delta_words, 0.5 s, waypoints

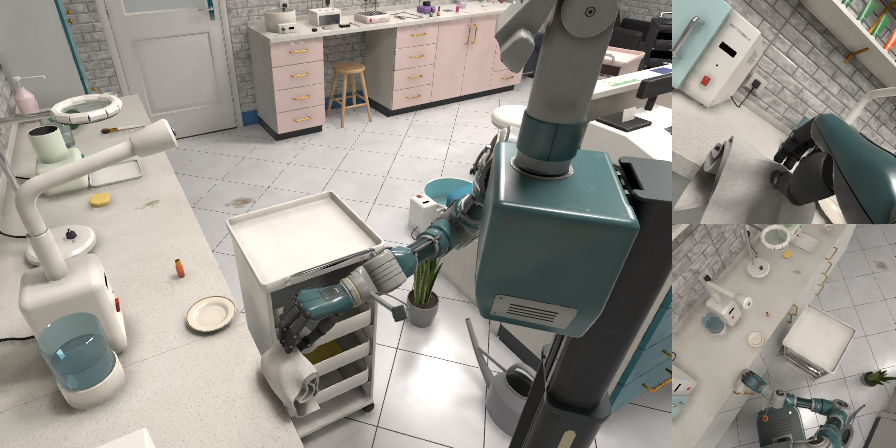R -87 663 561, -56 77 -31, -68 -64 -35, 8, tips 16 35 123, 21 59 125, 4 58 125, -13 54 121, -28 56 109. Camera 1610, -1 57 82, 100 1 0

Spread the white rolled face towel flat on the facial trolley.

R left 55 down 34 near 18 tipnear 2 tipleft 4 close 8t501509497i500494498m500498499r500500500l500501500
